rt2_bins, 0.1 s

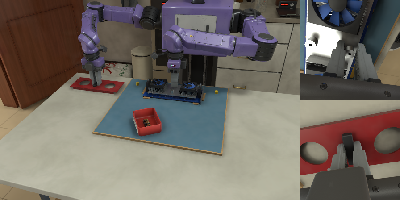R 435 -408 26, 0 0 -100, -1 -100 0, 15. L 407 -37 47, 0 -1 -100, -100 -7 0, 21. Base. Camera 1385 177 610, -79 -27 -54, -29 95 -5

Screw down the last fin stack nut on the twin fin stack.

0 128 128 128 128 128 128 255 128 128 128 128 129 172 199 128 128 128
